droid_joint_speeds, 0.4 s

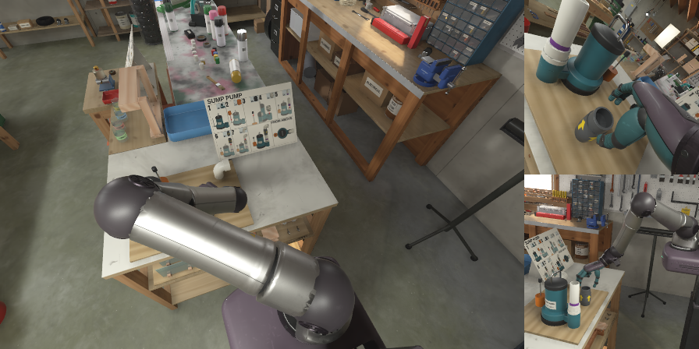R joints -51 70 -42 116 -27 -61 47, 517 169 978, 20 13 -97, 82 53 24, 69, tips 15 5 125, 24 88 125, 6 89 126, -10 40 66, -21 39 60. Torso joints 887. Base. Camera 12 129 1765, 57 -22 -79, -36 -93 0

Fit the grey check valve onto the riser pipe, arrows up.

[0.01, 0.13, 0.04, -0.10, 0.08, 0.00, 0.00, 0.28, 0.000, 0.000, 0.000, 0.000, 0.000, 0.000, 0.000, 0.000, 0.000, 0.000, 0.000, 0.000, 0.000, 0.000, 0.000, 0.000, 0.000, 0.000, 0.000]
